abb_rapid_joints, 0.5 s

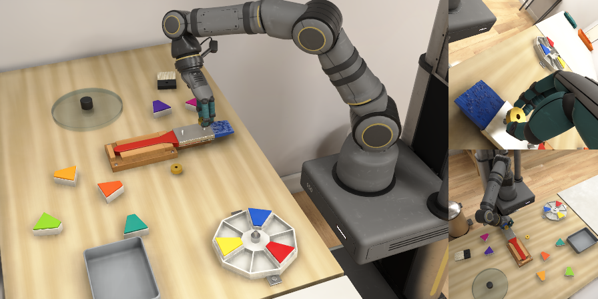R joints 26 27 -17 80 33 101 -137, 399 -177 63, 0 0 -100, -5 100 0, 18, tips 11 25 104, 18 55 105, 4 56 105. Torso joints 348. Base. Camera 733 853 843, -27 -73 -63, -94 35 0
MoveAbsJ [26.1,27.4,-16.7,80.2,33.2,100.9,-137.2], vmax, fine, tool0;
g_MoveTo 18.1;
Set_thumb [11.2,24.6,104.1];
Set_index [17.8,54.8,105.0];
Set_middle [3.7,55.7,104.8];
Set_torso [348.2];
Set_base [0.0,0.0,0.0];

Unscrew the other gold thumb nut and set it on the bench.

MoveAbsJ [21.5,15.3,-18.7,93.7,40.4,85.1,-114.0], vmax, fine, tool0;
g_MoveTo 3.0;
Set_thumb [13.0,38.6,99.8];
Set_index [16.8,45.7,102.0];
Set_middle [3.9,50.6,102.8];
